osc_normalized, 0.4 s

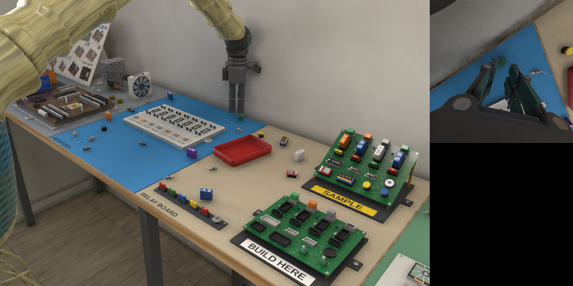R 923 57 56, 0 0 -100, -68 -73 0, 25. Base. Camera 55 -838 556, 58 67 -46, 76 -65 0

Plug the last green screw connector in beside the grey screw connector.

[0.007, 0.005, -0.071, 0.000, 0.000, -0.007, 0.56, 0.000, 0.000, 0.000]
